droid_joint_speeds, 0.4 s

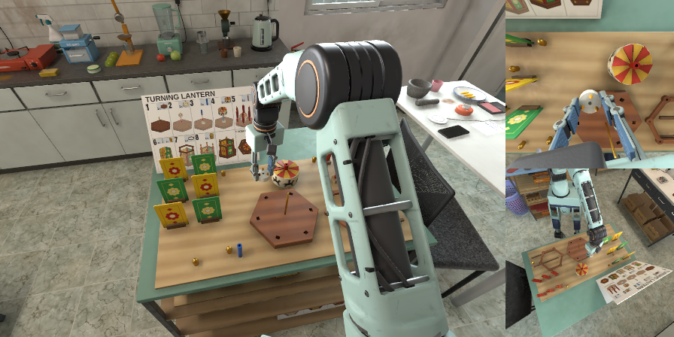R joints -25 45 2 80 -2 55 -13, 559 261 135, 1 0 -100, 64 -77 1, 42. Torso joints 402. Base. Camera -1 155 721, 68 17 -71, 25 -97 0

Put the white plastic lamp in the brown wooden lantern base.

[0.17, -0.67, 0.00, 0.76, 0.01, -0.09, -0.17, 0.76, 0.000, 0.000, 0.000, 0.000]
